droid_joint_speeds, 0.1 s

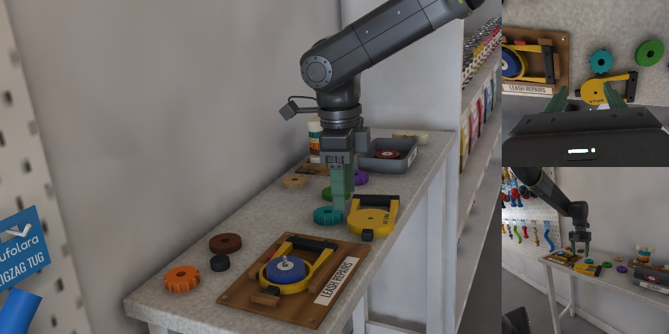R joints -26 24 93 0 63 -5, 471 132 71, -1 0 -100, 52 -86 -1, 69. Torso joints 352. Base. Camera -70 715 416, 76 -56 -34, -62 -78 -11

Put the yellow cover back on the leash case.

[0.56, 0.01, -0.02, 0.03, 0.01, -0.63, 0.37, 0.000, 0.000, 0.000, 0.00]
